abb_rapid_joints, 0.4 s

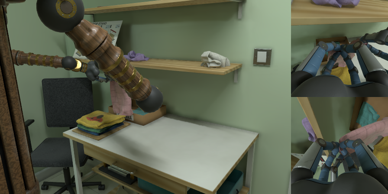R joints 21 42 -82 109 -9 -69 -70, 745 164 334, 85 33 -40, -51 67 -54, 7, tips 0 -12 173, 13 1 174, 1 14 176, -11 -2 173. L joints 77 71 -113 121 2 -31 -149, 743 254 314, 85 -34 -39, 8 -67 74, 4, tips 0 13 174, 11 4 173, -2 -10 173, -14 2 175. Torso joints 452. Base. Camera -358 -874 617, 76 59 -28, 61 -79 -4
T_ROB_R: MoveAbsJ [21.5,42.2,-82.5,109.4,-9.2,-68.5,-69.5], vmax, fine, tool0;
T_ROB_R: g_MoveTo 6.7;
T_ROB_R: Set_thumb [0.0,-11.9,173.5];
T_ROB_R: Set_index [13.1,0.6,173.9];
T_ROB_R: Set_middle [1.0,14.4,175.7];
T_ROB_R: Set_ring [-10.7,-1.5,173.3];
T_ROB_L: MoveAbsJ [76.7,71.0,-113.2,121.4,2.1,-31.4,-148.8], vmax, fine, tool0;
T_ROB_L: g_MoveTo 4.3;
T_ROB_L: Set_thumb [0.0,13.4,174.4];
T_ROB_L: Set_index [10.6,4.1,172.9];
T_ROB_L: Set_middle [-2.3,-10.5,173.0];
T_ROB_L: Set_ring [-13.7,1.7,175.0];
Set_torso [451.9];
Set_base [0.0,0.0,0.0];

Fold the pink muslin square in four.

T_ROB_R: MoveAbsJ [22.5,40.8,-84.0,103.7,-14.9,-60.6,-67.5], vmax, fine, tool0;
T_ROB_R: g_MoveTo 0.0;
T_ROB_R: Set_thumb [0.0,0.7,164.9];
T_ROB_R: Set_index [-10.8,-0.4,157.8];
T_ROB_R: Set_middle [-0.3,-11.2,157.2];
T_ROB_R: Set_ring [11.3,0.2,158.0];
T_ROB_L: MoveAbsJ [75.7,66.1,-113.9,114.8,-6.5,-27.4,-146.6], vmax, fine, tool0;
T_ROB_L: g_MoveTo 0.0;
T_ROB_L: Set_thumb [0.0,-1.0,164.9];
T_ROB_L: Set_index [-10.2,-0.3,158.3];
T_ROB_L: Set_middle [-0.2,10.3,158.4];
T_ROB_L: Set_ring [11.5,0.1,157.9];
